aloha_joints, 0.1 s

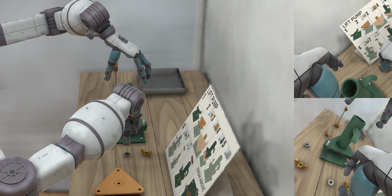R joints 105 46 -65 101 94 -66 -26, 750 -89 86, 2 4 -100, 26 96 4, 15, tips 24 33 133, 26 83 135, 9 54 92. L joints 124 45 -71 114 65 -87 56, 749 102 239, 0 1 -100, -98 18 0, 119, tips 21 13 152, 34 -130 154, 9 -129 154. Torso joints 284. Base. Camera 671 -1567 944, 8 90 -43, 100 -9 1
[2.172, 0.787, -1.246, 1.996, 1.131, -1.512, 0.977, 1.00, 0.021, 0.013, 0.152, 0.034, -0.130, 0.154, 0.009, -0.129, 0.154, 1.838, 0.796, -1.138, 1.769, 1.633, -1.150, -0.446, 0.13, 0.024, 0.033, 0.133, 0.026, 0.083, 0.135, 0.009, 0.054, 0.092, 0.284, 0.000, 0.000, 0.000]

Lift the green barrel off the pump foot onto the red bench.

[2.170, 0.786, -1.247, 1.998, 1.128, -1.511, 0.980, 0.99, 0.021, 0.007, 0.153, 0.034, -0.129, 0.154, 0.009, -0.127, 0.154, 1.838, 0.796, -1.138, 1.769, 1.633, -1.150, -0.446, 0.13, 0.024, 0.033, 0.133, 0.026, 0.083, 0.135, 0.009, 0.054, 0.092, 0.284, 0.000, 0.000, 0.000]
